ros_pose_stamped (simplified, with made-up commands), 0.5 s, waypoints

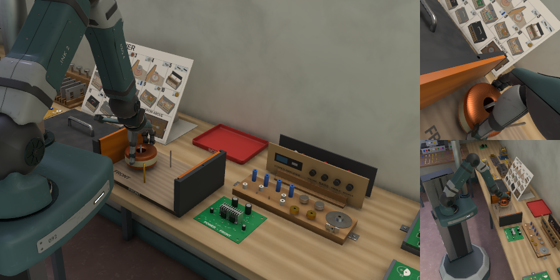R 4 517 57, 0 0 -100, -8 100 0, 89, tips 16 -8 124, 21 96 125, 4 96 125. Base. Camera 597 -460 722, -31 82 -48, 92 38 5
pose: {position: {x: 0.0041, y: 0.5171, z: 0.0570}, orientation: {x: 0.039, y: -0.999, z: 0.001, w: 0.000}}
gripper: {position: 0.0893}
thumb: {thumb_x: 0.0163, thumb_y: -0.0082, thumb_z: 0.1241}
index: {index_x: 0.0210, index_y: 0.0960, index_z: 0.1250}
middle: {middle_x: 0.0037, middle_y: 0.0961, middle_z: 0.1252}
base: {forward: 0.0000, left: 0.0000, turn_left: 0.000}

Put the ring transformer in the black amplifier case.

pose: {position: {x: 0.0045, y: 0.5173, z: 0.0532}, orientation: {x: 0.039, y: -0.999, z: 0.000, w: 0.000}}
gripper: {position: 0.0742}
thumb: {thumb_x: 0.0146, thumb_y: 0.0358, thumb_z: 0.1256}
index: {index_x: 0.0198, index_y: 0.0631, index_z: 0.1235}
middle: {middle_x: 0.0048, middle_y: 0.0776, middle_z: 0.1234}
base: {forward: 0.0001, left: 0.0000, turn_left: 0.000}
